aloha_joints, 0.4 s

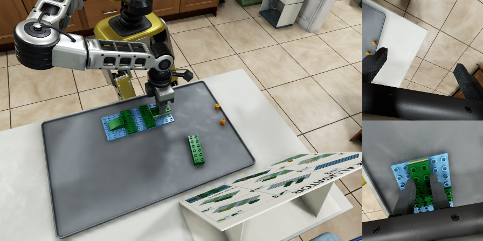R joints 93 40 -111 116 -97 72 0, 372 -139 42, 1 0 -100, 97 -23 1, 25. L joints 135 58 -104 112 -58 105 -125, 346 247 330, 0 0 -100, 0 100 0, 110. Torso joints 381. Base. Camera 835 -446 711, -45 40 -80, 59 80 6
[2.362, 1.008, -1.807, 1.949, -1.017, 1.827, -2.177, 1.00, 1.622, 0.701, -1.929, 2.026, -1.687, 1.265, -0.005, 0.22, 0.381, 0.000, 0.000, 0.000]

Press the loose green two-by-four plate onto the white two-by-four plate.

[2.364, 1.007, -1.806, 1.947, -1.014, 1.830, -2.177, 1.00, 1.625, 0.708, -1.923, 2.031, -1.676, 1.267, -0.011, 0.36, 0.380, 0.000, 0.000, 0.000]
